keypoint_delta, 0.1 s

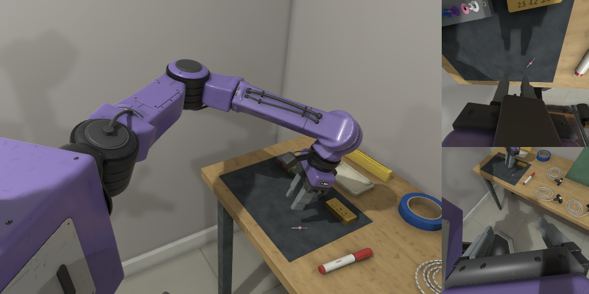R -26 390 159, 33 71 62, 92 -10 -37, 94. L 179 594 625, -30 95 7, 15 12 -98, 28. Base. Camera 1412, 0 58 82, 100 0 0

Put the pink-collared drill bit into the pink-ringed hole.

R500500500 L529527475434470493446472503 B500500500
